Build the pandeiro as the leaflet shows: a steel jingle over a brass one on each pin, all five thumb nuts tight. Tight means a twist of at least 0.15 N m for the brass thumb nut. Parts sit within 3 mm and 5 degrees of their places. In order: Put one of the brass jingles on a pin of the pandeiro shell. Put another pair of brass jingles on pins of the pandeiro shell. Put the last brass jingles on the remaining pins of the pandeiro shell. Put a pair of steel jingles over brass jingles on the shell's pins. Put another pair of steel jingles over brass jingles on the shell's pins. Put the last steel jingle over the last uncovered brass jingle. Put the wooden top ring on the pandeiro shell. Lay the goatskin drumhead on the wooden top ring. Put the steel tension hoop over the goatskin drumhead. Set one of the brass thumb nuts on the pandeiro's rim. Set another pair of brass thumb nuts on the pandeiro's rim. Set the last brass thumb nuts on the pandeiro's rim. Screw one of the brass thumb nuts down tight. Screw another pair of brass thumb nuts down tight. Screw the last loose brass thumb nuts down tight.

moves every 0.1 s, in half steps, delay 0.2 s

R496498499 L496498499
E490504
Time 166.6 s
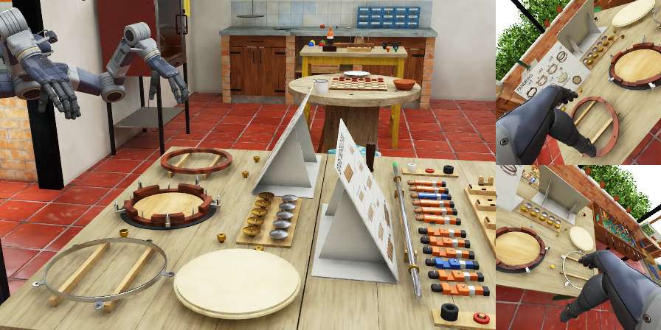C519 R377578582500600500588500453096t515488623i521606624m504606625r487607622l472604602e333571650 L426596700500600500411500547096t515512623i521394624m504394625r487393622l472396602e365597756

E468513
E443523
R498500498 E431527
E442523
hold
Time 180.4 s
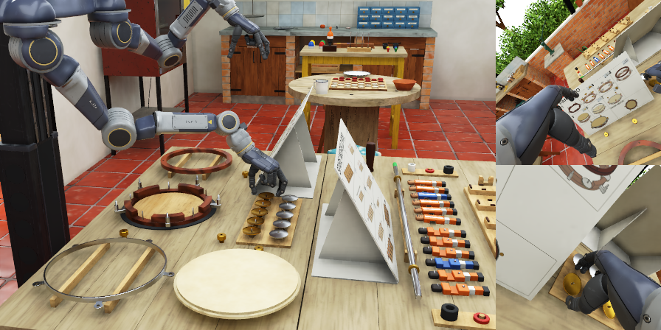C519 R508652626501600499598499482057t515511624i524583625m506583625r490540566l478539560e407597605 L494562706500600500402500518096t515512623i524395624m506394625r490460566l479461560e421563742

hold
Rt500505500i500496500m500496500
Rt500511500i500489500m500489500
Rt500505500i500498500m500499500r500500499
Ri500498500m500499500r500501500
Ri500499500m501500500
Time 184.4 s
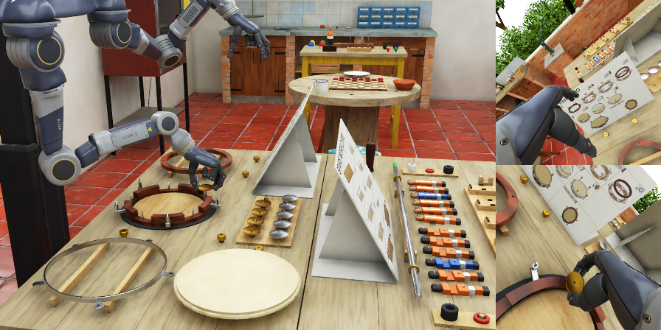C519 R463649630500600500597500525041t515518624i524575625m506574625r490543556l478542551e373614582 L494562706500600500402500518096t515512623i524395624m506394625r490460566l479461560e421563742

R498524498
R497524496
R497514496
R498504498
hold
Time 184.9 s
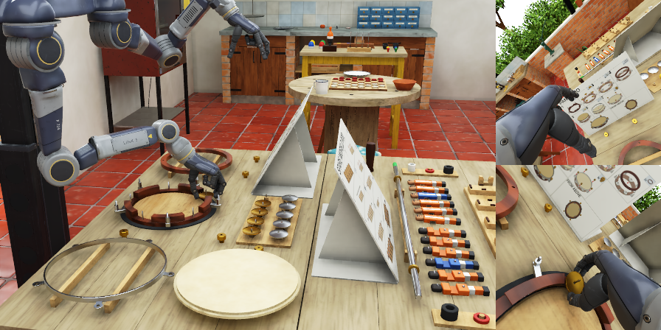C519 R463655629500600500597500525041t515518624i524575625m506574625r490543556l478542551e372614581 L494562706500600500402500518096t515512623i524395624m506394625r490460566l479461560e421563742

hold
hold
R498500500
hold
R498500500
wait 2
Rt502508499i500496500m500497500 L492514479500504500500t500496501i500507501m500504500
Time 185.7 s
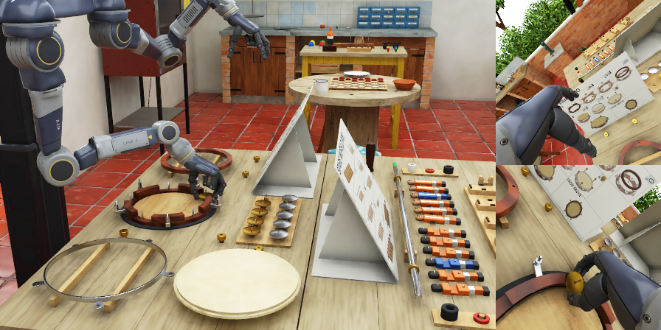C519 R463655630500600500597500525041t514518624i524574625m506574625r490543556l478542551e372614581 L494562706500600500402500518096t515512623i524395624m506394625r490460566l479461560e421563742

Rt501503500i500499500m500499500 L488532459500508500500t500488501i500515501m500512500
Rt500499500i500501500m500501500 L485548440500510500500t500489501i500514501m500512500
Rt500498500i500502500m500502500 L482558428500512500500t500487500i500511500m500512500
Rt500496500i500503500m500503500 L483566420500516500500t500488500i500504500m500512500e498544478
R498496498t500495500i500504500m500504500 L487568417500518500500t500494500i500504500m500510500e500542476
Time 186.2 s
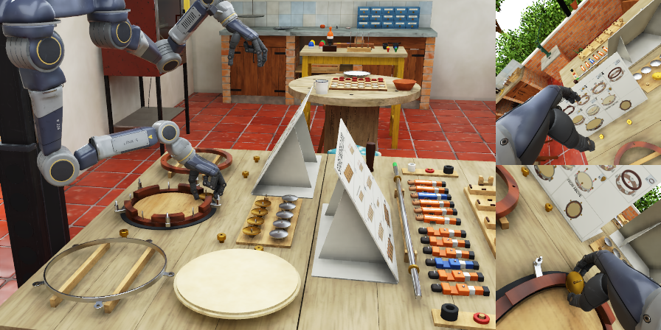C519 R463655630500600500597500525043t514518624i524576625m506575625r490543556l478542551e372614581 L492570696500600500403500524079t515501624i524409626m506405625r490460566l479461560e421571738

R498478498t501492500i500506500m500506500r500498503l500498503 L488568417500516498500t500494500i500504500m500505500e503544471
R499456496r500499503l500499503 L490570414500516498500i500504500m500503500e504544467
R508444486500498500500t501497500r500498507l501498506 L494572416500516500500t500496500i500501500l500500499e506540466
R519444472500496500500r500499503l501499503 L499570417500516500500t500488500i499504500m500507499r500500498l500500498e508534466
R536454451500494500500t500501500m500501500r500500502l501498503 L501570416500516500500t500497500i500502500m500502500r499500500l500500499e511532463
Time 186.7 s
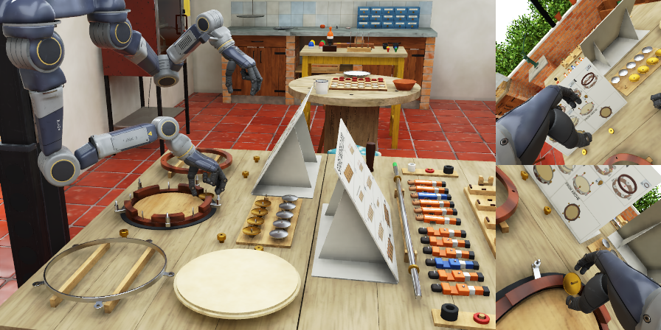C519 R463649629500600500597500525057t515510624i524582625m506582625r490542559l478541553e373614582 L490590674500600500408500539060t515490624i524416626m506416625r490460566l479461560e421582730

R550466432500492500500r500500502l501499503 L503572416500516500500t500502500i500501500m500499500e511530463
R559482422500490500500 L507572417500516498500r500500501e513526463
R560494420500490500500 L511572419500516498500
R560498418500490500500r500500502 L513572418500516498500
R562498417500490500500l500500501 L517570419500516498500
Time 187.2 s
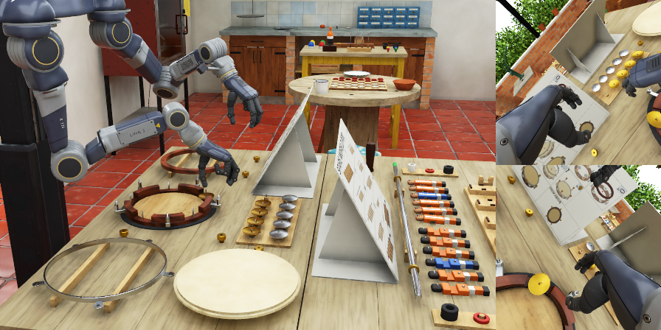C519 R478640611500600500594500533057t515511624i524583625m506583625r490541564l479539559e382612587 L492612649500600500416499554057t515489624i524417626m506417625r490460566l479461559e425589720

R562500417500490498500 L520570421500516500500
R558504420500490498500r500499501 L522570421500516500500
R552516429500492498500 L526570422500518498500e538498454
R545528439 L528568423498516498500e540494452
R532532455 L530564429498510498500
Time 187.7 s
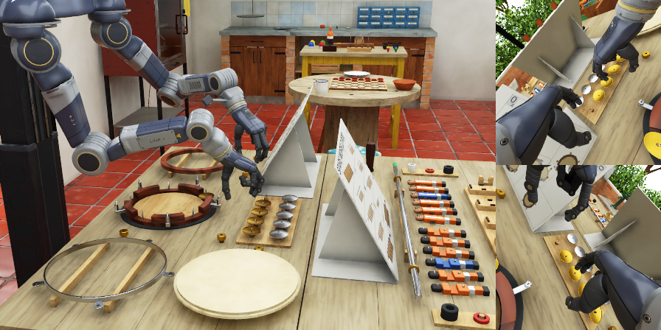C519 R493641591500600500591500541057t515511624i524583625m506583625r490541566l479539560e398607589 L497630630499600501424499565057t515489624i524417626m506417625r490460566l479461559e434592708

R519528470500500500500 L529558438500506498500
R508516486 L524546453
L518532466498500498500
L509516482
L503502495
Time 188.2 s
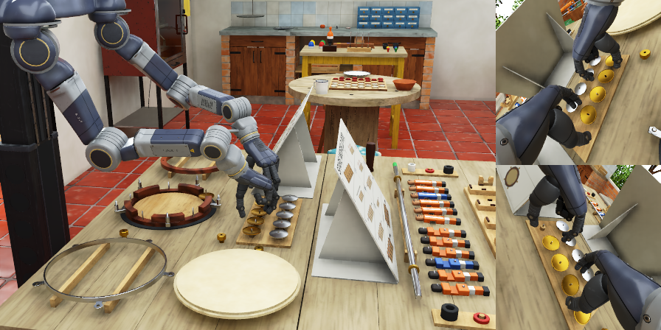C519 R500647583499600500591501542057t515511624i524583625m506583625r490540566l479539560e404605587 L505646613499600501430499571057t515489624i524417626m506417625r490460566l479461559e441591695

R496498501
hold
hold
hold
hold
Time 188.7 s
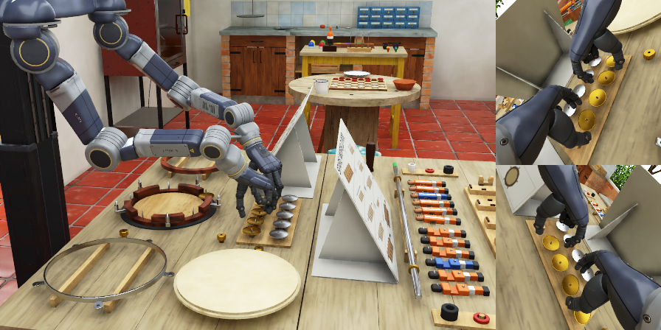C519 R500647583500600500591500542057t515511624i524583625m506583625r490540566l479539560e403605587 L506647612500600500430500571057t515489624i524417626m506417625r490460566l479461559e442591694

hold
hold
L496498501
hold
L496498501
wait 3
L498498498e490512490
Le478528478
Re505496507 Le470534471
Le470530469
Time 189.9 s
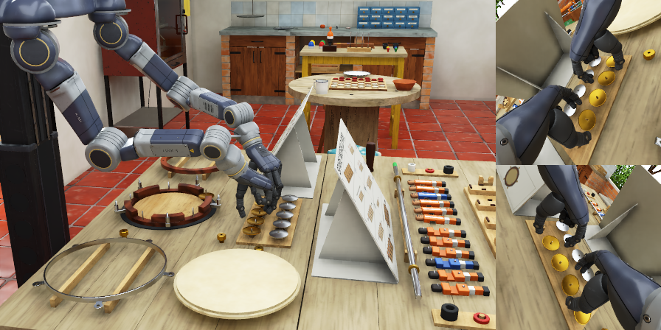C519 R500647583500600500591500542057t515511624i524583625m506583625r490540566l479539560e403605587 L505647612500600500430500571057t515489624i524417626m506417625r490460566l479461559e439594692

Le472526469
Le474524468
Le476522468
Le478518468
Le478516468
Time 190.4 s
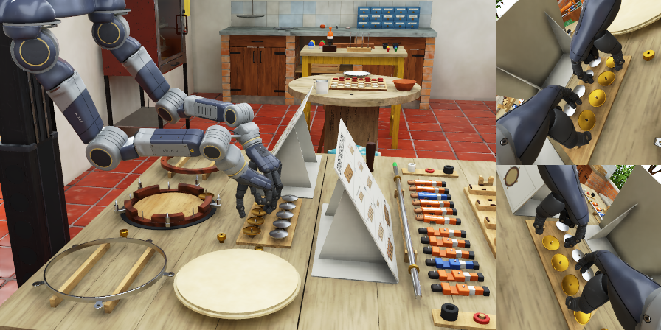C519 R500647583499600500591500542057t515511624i524583625m506583625r490540566l479539560e403605588 L505647612500600500430500571057t515489624i524417626m506417625r490460566l479461559e431601684

Le480514467
Le480512467
Le482508469
L498500500
hold
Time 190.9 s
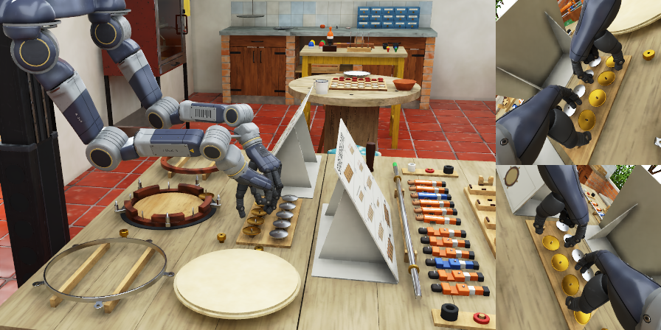C519 R500647583500600500591500542057t515511624i524583625m506583625r490540566l479539560e404605588 L505647612500600500430500571057t515489624i524417626m506417625r490460566l479461559e425605675

hold
hold
R500512498502500498500 L498512500498500498500
R502524498501500496500 L498526500497500496500
R500528498501500496500 L498530502
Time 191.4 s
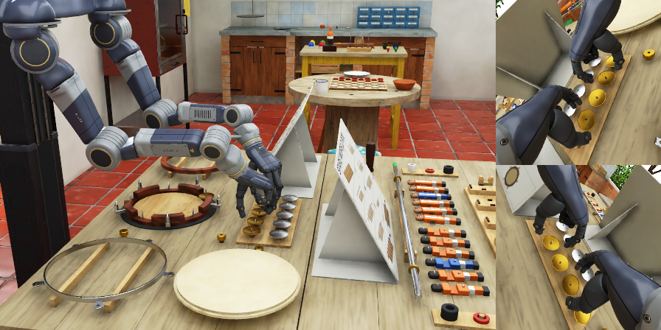C519 R500649582500600501591499542057t515511624i524583625m506583625r490540566l479539560e403605588 L505649612500600499430501571057t515489624i524417626m506417625r490460566l479461559e424606675

R498524500 L498524500
R498514500 L498514500
hold
hold
hold
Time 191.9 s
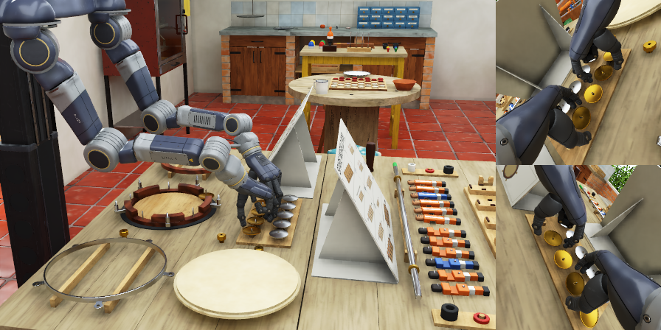C519 R501653582502600501591498542057t515511624i524583625m506583625r490540566l479539560e402606587 L506653612501600499430502571057t515489624i524417626m506417625r490460566l479461559e423606675

Rt500509500i500492500m500492500 Lt500491500i500508500m500508500
Rt500503500i500499500m500499500 Lt500497500i500501500m500501500
Rt500507500i500497500m500497500r500500499l500501499 Lt500492500i500503500m500503500r500500499l500499499
Ri500495500m500495500r500500501l500501500 Lt500496500i500505500m500505500r500500501l500500501
Ri500495500m500495500 Li500505500m500505500l500500501
Rt500499500i500495500m500495500r500500501 Lt500496500i500506500m500505500r500500501
Rt500501500i500499500m500499500 Lt500498500i500501500m501500500
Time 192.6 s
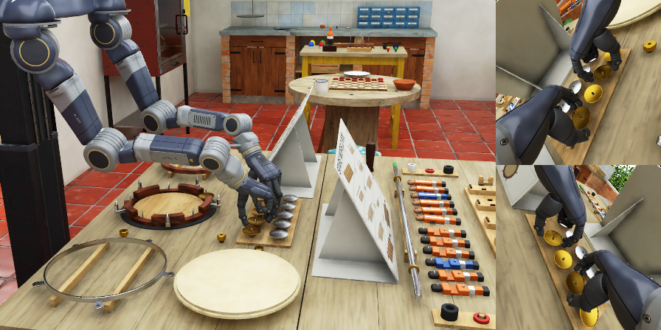C519 R500653582502600501591498542044t515517624i524576626m506577625r490540566l479539559e402606587 L506653612501600499430502571044t515482625i524423626m506423625r490460566l479461559e423606675

R498496500t501506499i499497499m500498499r500500498l500500499 L498496500t500493499i500503499m500502499r500500498l500499498
R496486499t501512498i499496499m500497499r500500497l500500497 L498486500t501489498i499504499m500503499r500500497l501500497
R496474501r500500497l501500497 L496476501m500504499r500500497l501499497
R492472501500504500500i500495499m500496499r500500497 L492470501500502498500t501489498i499506499m500505499r500500497l501499497
R491474504500508500500i500494499m500495499r500500497l501501498 L487470505500506500500r500500497
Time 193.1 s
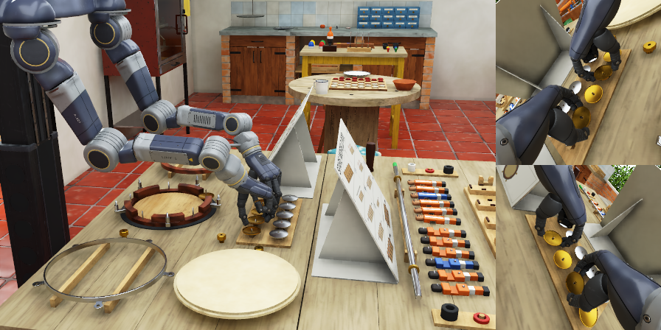C519 R500652582502600501591498542042t515518624i524575625m506575625r490540564l478540558e402606588 L506652612501600499430502571041t515481624i524424625m506424625r490460564l479461558e423606675

R485474505500516500500r500500497l500500498 L476462511500512500500r500500497l500500498
R479470506500524500500r500500497l500500498 L464456517500518500500r500500497l500500498
R467468510500532500500r500500497l500500498 L446462524500526500500
R457466512500536502500 L429472532500530502500r500499497l500499498
R454474513500538502500r500501497l500501498 L416484538502532502500
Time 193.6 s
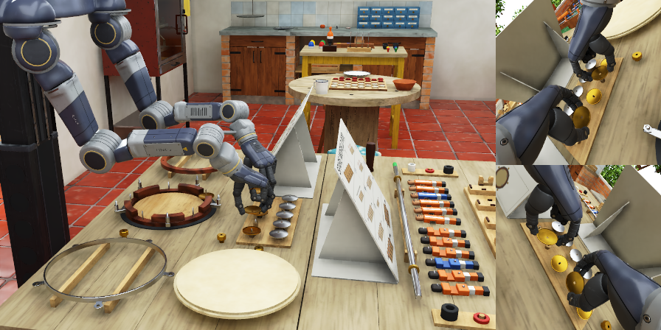C519 R497644584502600501596498528041t515518624i524575625m506575625r490540560l479540555e395608589 L500642615502600499438502578041t515481624i524425625m506425625r490460560l479460554e419608678

R456486514500538502500 L410492541502534502500
R456494514500538502500 L408498542500534502500r499499498l500499498
R456496512500538502500r499501499l500501498 L406500542500534502500
R452496513500538500500 L406502544502534502500
R450498515500538500500 L406502544502532502500r500498499
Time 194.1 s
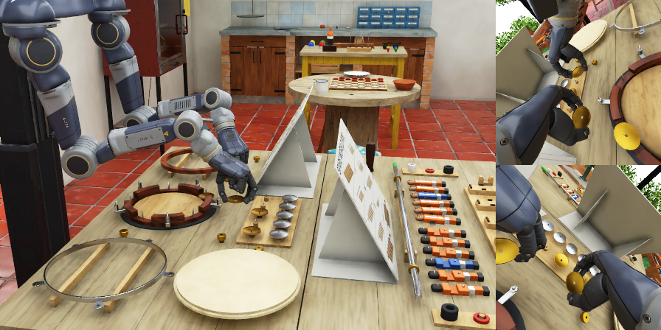C519 R485639587501600501600499492041t515518624i524575625m506575625r490541557l478541552e382612588 L476639625501600499464502593041t515481624i524425625m506425625r490458557l478458552e401613681

R448500516500538502500r500502499 L404500542500532502500
R450500515500538502500 L406500542502534502500
R454502515500538502500 L410504543502534502500
R458506514500538502500 L414508541502534502500
R450512515500528502500 L421516535502524502500
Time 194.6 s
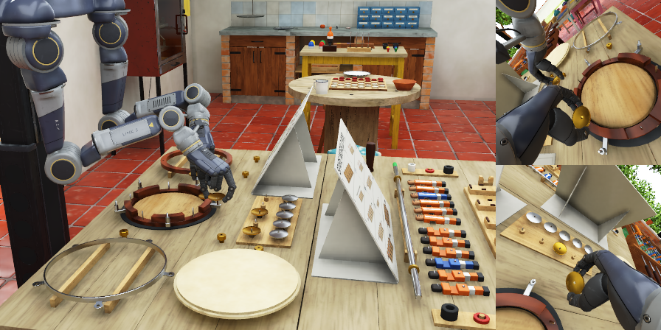C519 R470639592501600500589499455041t515518624i524575625m506575625r490543556l478542550e374613583 L449639638501600500498501600041t515481624i524425625m506425625r490457556l478458551e381614678

R444520517500516502500 L433524531501512504500
R448528514 L448528524
R461528509 L462528515
R479518506 L481518508502500500500
L494506503
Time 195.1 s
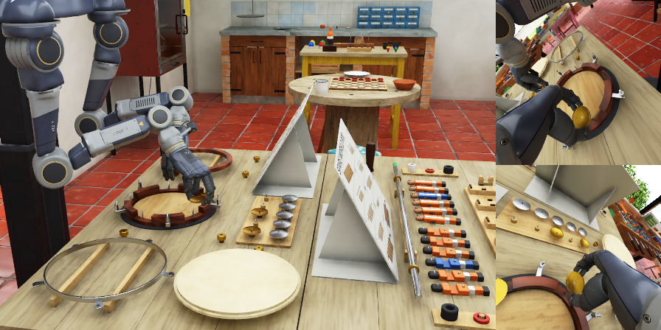C519 R458645595500600500582500442041t515518624i524575625m506575625r490543556l478542550e368614575 L434644645500600499509501600041t515481624i524425625m506425625r490457556l478458551e366610672

hold
hold
hold
hold
hold
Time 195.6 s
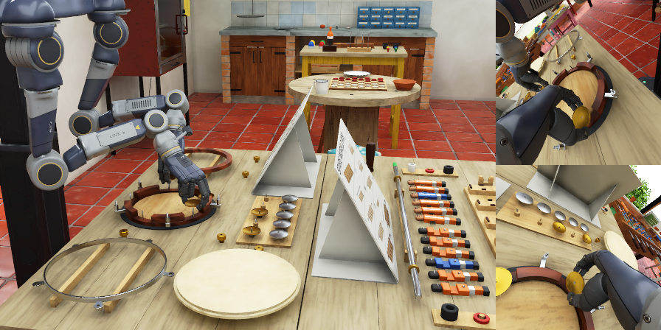C519 R457646596500600500582500442041t515518624i524575625m506575625r490543556l478542550e367614575 L433646646500600500509500600041t515481624i524425625m506425625r490457556l478458551e365610672

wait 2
R496506501 L498506500
R494510501 L498510502
R496512501 L498512502
R498514500 L498514500
R498518498 L498518500
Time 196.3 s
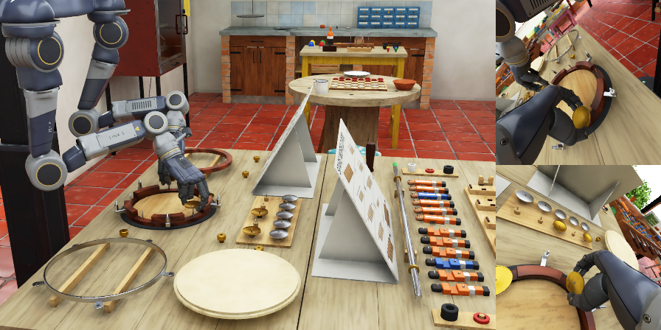C519 R457648596500600500582500443041t515518624i524575625m506575625r490543556l478542550e367614574 L433648646500600500509500600041t515481624i524425625m506425625r490457556l478458551e365610672

R498520498 L498522500
R498524500 L498524500
R498524500 L498524500
R498514500 L498516500
R498504500
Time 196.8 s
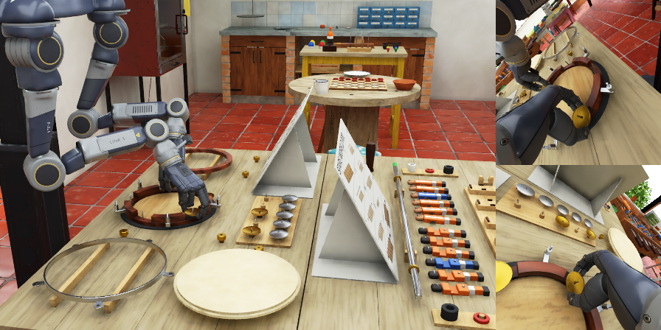C519 R457654596500600500582501443041t515518624i524575625m506575625r490543556l478542550e366614573 L433654646500600500509500600041t515481624i524425625m506425625r490457556l478458551e364609672

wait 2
Rt500505500i499497500m500498500 Lt501495500i500503500m500503500
R498500500500502500500t499500500i500499500m500499500 Lt500501500i500501500m500501500
Rt500498500i500502500m500501500 Lt500501500i500498500m500498500
Rt500497500i500503500m500503500 Lt500502500i500497500m500497500
Rt500496500i500504500m500504500 Lt500503500i500495500m500495500
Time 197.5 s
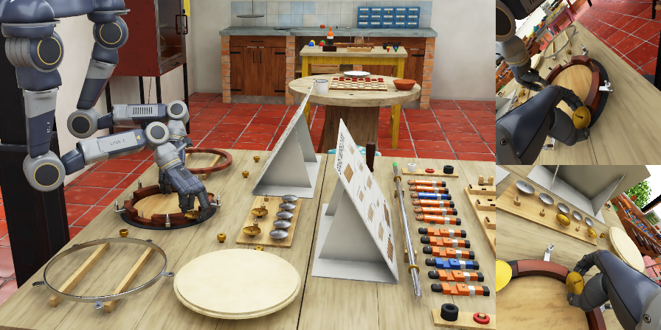C519 R457655596500600501581501442043t515517624i524575625m506575625r490543556l478542550e366614573 L433655646500600500509500600043t515483625i524424625m506424625r490457556l478458551e364609672

R498496500t500493500i500506500m500506500r500499502l500499501 L498496498t500507500i500493500m500493500r500501502l500501501
R498476500t501492500m500505500r500497503l501498505 L498478498t500506500i500492500m500492500r500502505l501503503
R500456500500496498500t501496500r500499505l500499504 L500456498i500497500m500496500r500501504l500501504
R509446492500482498500t500499500r500499503l501498504 L512442490500488500500m500499500r500502506l500501503
R521446484500466500500r500501505l500499504 L529440478500474500500m500501500r500501505l500499504
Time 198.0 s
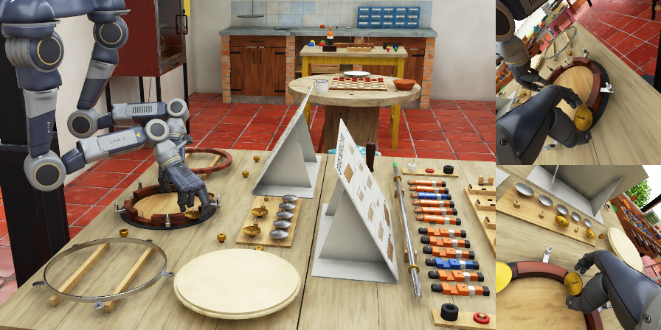C519 R457650596500600500582500443057t515510624i524582625m506582625r490541559l478540554e367614573 L433650646500600500509500600058t515489625i524416625m506416625r490458560l478460554e364610672

R538456473500448502500r500499505l501499504 L548454465500462500500l501501504
R550468464500436500500r500499505l500500503 L566470453500452500500m500501500r500500502l501501504
R554480461500430500500 L572484448500450500500r500500502
R554490461500428498500l500500501 L572494448500450498500
R554496461500428498500 L572498450498452498500
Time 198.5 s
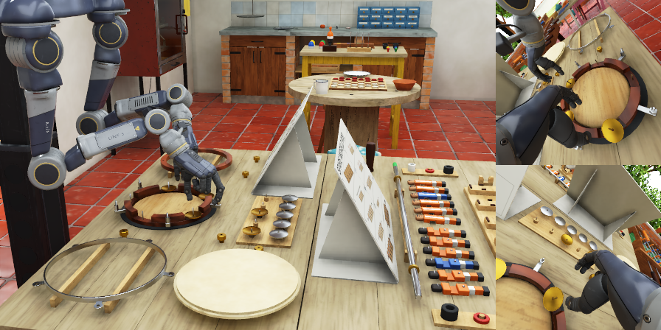C519 R468640588498600500599502488057t515510624i524582625m506582625r490540566l478539559e370614578 L447639636499600501473499596058t515490625i524417625m506417625r490459565l479461559e373612676

R557498459500426498500 L574500450498452498500
R561498458500424498500e614476523 L576500447500450498500
R563502456500420498500 L579502443500446498500
R561506456500422498500 L584502439500444498500
R557514457502444498500 L586500439500444498500
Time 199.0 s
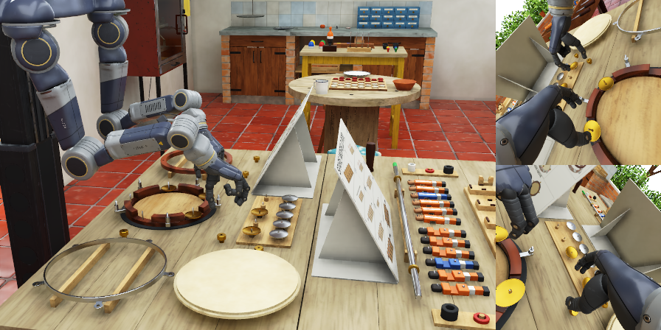C519 R484640577499600500583501555057t515510624i524582625m506582625r490540566l478539559e396609585 L468639622499600500433499574058t515490625i524417625m506417625r490459566l479461559e391614681

R550522460500472498500 L586500439500442498500
R537528471500490498500 L584502439500440498500
R525528481 L580504440500442498500
R511516492 L575514445500458498500
L565526455500476498500
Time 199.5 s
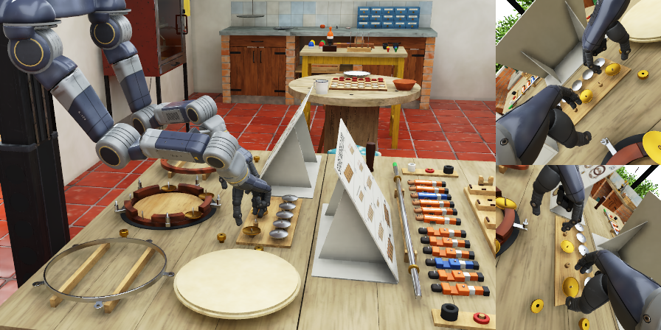C519 R497646568500600501565500576057t515510624i524582625m506582625r490540566l478539559e414600578 L491640605499600500404499529058t515490625i524417625m506417625r490459566l479461559e419608674

L545532469500490498500
L527530483e529480480
L513518493
hold
L498500502500500500500
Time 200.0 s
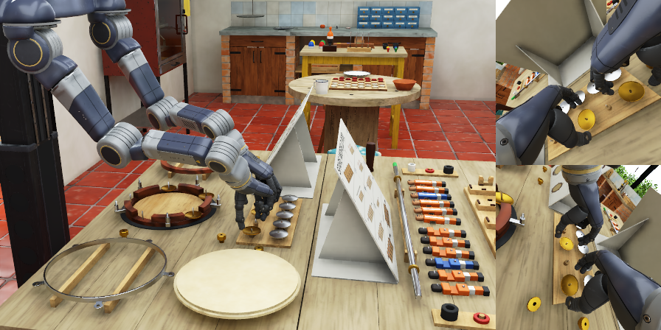C519 R497647568500600500565500576057t515510624i524582625m506582625r490540566l478539559e414600578 L503647597500600500402500518058t515490625i524417625m506417625r490459566l479461559e430601666

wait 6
R498498502
hold
hold
R498502502 L498500500
R498512500 L498512502500500498500
R498524500502498498500 L498524502499500496500
R498528500 L498528502499500496500
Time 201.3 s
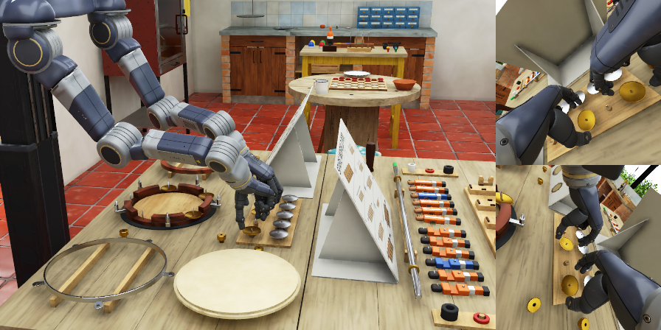C519 R498647568500600500565500576057t515510624i524582625m506582625r490540566l478539559e414600578 L503647597500600500402500518058t515490625i524417625m506417625r490459566l479461559e429601666

R498524500502500498500 L496526503
R498514500 L496514503
hold
hold
hold
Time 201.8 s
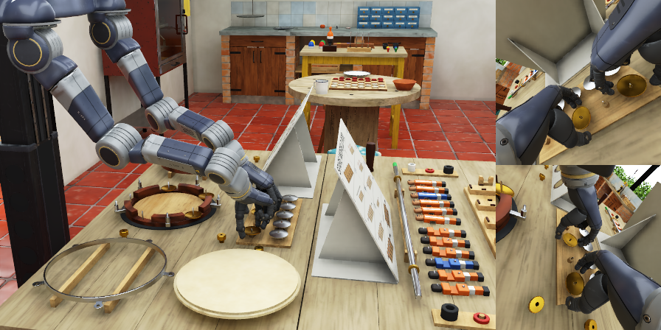C519 R498653568502600502565498576057t515510624i524582625m506582625r490540566l478539559e414600578 L503653597502600500402502518058t515490625i524417625m506417625r490459566l479461559e428602666

Rt500505500i500496500m500496500 Lt500496500i500504500m500504500
Rt500508500i500493500m500492500 Lt500488500i500512500m500512500
Rt500506500i499498500m500498500r500500499 Lt500496500i500502500m500502500
Rt500502500i500497500m500497500r500501500 Lt500499500i500502500m500502500
Rt500504500i500495500m500495500 Lt500499500i500502500m500501500
Ri500495500m500495500 Lt500494499i500506499m500505499r500500499l500500499
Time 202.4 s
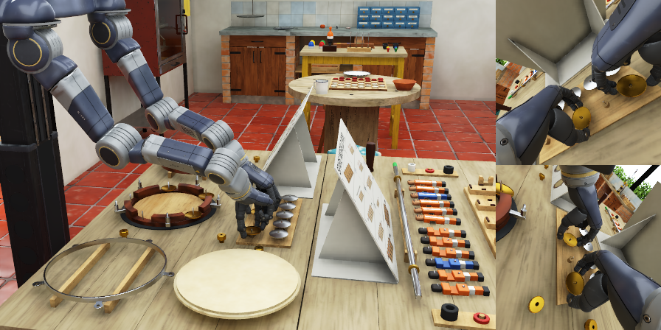C519 R498653568502600501565498576046t515516624i524578625m506578625r490540566l478539559e414600578 L503653597502600500402502518046t515483625i524423626m506423625r490459566l479461559e428602666

Ri500495500m500496500 Lt501489498i499507499m500506499r500500497l500500497
R498496502i500499500m500499500 L498498500t500499500i500501500m500501500r500501500l500500501
R496486503t501508499i499498500m500497499r500500497l501501498 L498486500t500496500i500502500m500502500l500500501
R496474501t501511498i499497499m500496498 L496474501t501491499i500505499m500504499r500500498l500499499
R491468504500498500500r500500497l501500497 L493468503500498500500t501489498r500500497l501499497
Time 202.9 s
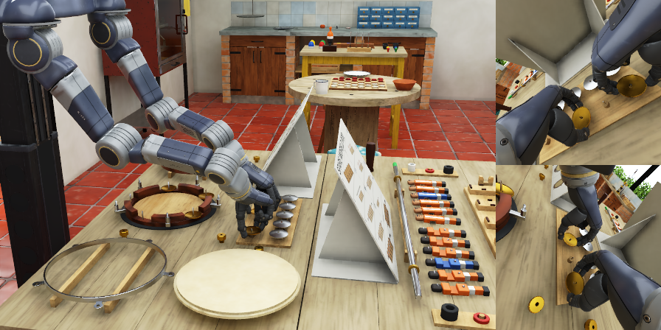C519 R498652568502600502565498576042t515517624i524574626m506574626r490541565l479539559e414600578 L503653597502600500402502518043t515483625i524425625m506425625r490460565l479461559e428602666

R481464508500496500500t501511499i500494499m500494499r500500497l500500498 L483466505t501489498i499506499m500505499
R467458510500494500500t500510499r500500497l500500498 L469460508500496500500r500500497l501499498
R450454515500490500500r500500497l500500498 L454454513500494500500l500500498
R427464524498484502500r500500497l501501498e463522517 L432462519500494500500m500505499r500500497l500500498
R408478531498480502500 L411476525500492502500r500500497l500500498
